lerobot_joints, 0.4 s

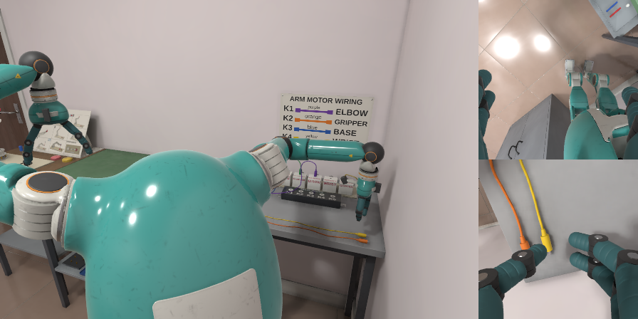R joints 79 50 116 109 -78 -97 -87, 79 -650 900, 5 -3 -100, 56 -83 5, 22, tips 0 -20 145, 12 19 146, -12 19 147. L joints 115 82 -61 112 -58 109 -27, 366 244 1179, 0 0 -100, 0 -100 0, 126, tips 0 75 145, 12 -74 147, -12 -74 147. Torso joints 461. Base. Camera -541 104 1453, 85 -39 -36, -42 -91 -1
{"right_j1.pos": 79.4, "right_j2.pos": 50.1, "right_j3.pos": 115.7, "right_j4.pos": 109.4, "right_j5.pos": -77.6, "right_j6.pos": -97.0, "right_j7.pos": -87.3, "right_grip.pos": 17, "right_thumb_x.pos": 0.0, "right_thumb_y.pos": -20.1, "right_thumb_z.pos": 145.0, "right_index_x.pos": 11.5, "right_index_y.pos": 18.5, "right_index_z.pos": 146.3, "right_middle_x.pos": -11.5, "right_middle_y.pos": 19.2, "right_middle_z.pos": 146.6, "left_j1.pos": 114.8, "left_j2.pos": 82.5, "left_j3.pos": -60.8, "left_j4.pos": 112.4, "left_j5.pos": -58.4, "left_j6.pos": 108.9, "left_j7.pos": -26.6, "left_grip.pos": 100, "left_thumb_x.pos": 0.0, "left_thumb_y.pos": 75.1, "left_thumb_z.pos": 145.4, "left_index_x.pos": 11.5, "left_index_y.pos": -74.0, "left_index_z.pos": 146.6, "left_middle_x.pos": -11.5, "left_middle_y.pos": -74.0, "left_middle_z.pos": 146.5, "t1.pos": 460.9, "forward.pos": 0.0, "left.pos": 0.0, "turn_left.pos": 0.0}

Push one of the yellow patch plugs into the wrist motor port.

{"right_j1.pos": 74.3, "right_j2.pos": 50.0, "right_j3.pos": 120.9, "right_j4.pos": 106.8, "right_j5.pos": -76.7, "right_j6.pos": -95.2, "right_j7.pos": -96.2, "right_grip.pos": 17, "right_thumb_x.pos": 0.0, "right_thumb_y.pos": -20.2, "right_thumb_z.pos": 145.0, "right_index_x.pos": 11.5, "right_index_y.pos": 18.6, "right_index_z.pos": 146.3, "right_middle_x.pos": -11.5, "right_middle_y.pos": 19.8, "right_middle_z.pos": 146.5, "left_j1.pos": 114.9, "left_j2.pos": 82.5, "left_j3.pos": -60.8, "left_j4.pos": 112.4, "left_j5.pos": -58.4, "left_j6.pos": 109.0, "left_j7.pos": -26.6, "left_grip.pos": 100, "left_thumb_x.pos": 0.0, "left_thumb_y.pos": 75.1, "left_thumb_z.pos": 145.4, "left_index_x.pos": 11.5, "left_index_y.pos": -74.0, "left_index_z.pos": 146.5, "left_middle_x.pos": -11.5, "left_middle_y.pos": -74.1, "left_middle_z.pos": 146.5, "t1.pos": 460.9, "forward.pos": -0.1, "left.pos": -0.2, "turn_left.pos": 0.0}
